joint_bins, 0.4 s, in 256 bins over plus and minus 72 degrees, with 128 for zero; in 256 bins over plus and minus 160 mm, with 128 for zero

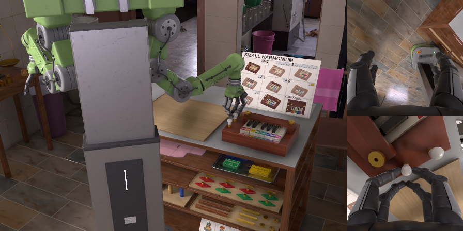R joints 69 -20 53 73 129 135 -49, 213 -541 877, 0 0 -100, -33 94 0, 20, tips 18 -15 146, 18 21 146, -18 8 147, -18 -6 147. L joints 26 -34 89 63 74 -164 139, 398 349 1011, 0 0 -100, 0 -100 0, 126, tips 18 74 147, 18 -74 147, -18 -74 147, -18 74 147. Torso joints 770. Base. Camera -1388 -14 1715, 88 -13 -45, -16 -99 -4

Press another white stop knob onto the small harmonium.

128 127 132 128 125 132 125 90 128 119 129 128 137 129 128 142 128 128 113 128 128 128 128 128 128 128 128 255 128 128 128 128 128 128 128 128 128 128 128 128 128 128 128 128
